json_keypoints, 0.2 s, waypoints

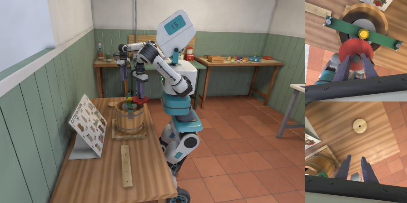R 445 -295 307, -1 0 -100, -51 -86 0, 34. L 306 21 282, -2 0 -100, 54 -84 -1, 36. Base. Camera 323 1286 823, -8 -90 -42, -100 7 4
{"right": {"points": [445.7, -295.0, 426.7, 458.8, -272.0, 306.7, 431.4, -318.2, 306.8]}, "left": {"points": [307.7, 21.3, 402.4, 321.0, -2.7, 282.3, 290.6, 44.7, 282.6]}, "base": [0.0, 0.0, 0.000]}

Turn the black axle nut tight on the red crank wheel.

{"right": {"points": [445.5, -295.0, 427.0, 458.6, -271.9, 307.0, 431.3, -318.2, 307.1]}, "left": {"points": [308.1, 20.4, 402.2, 329.8, 5.9, 281.8, 282.2, 36.0, 282.7]}}
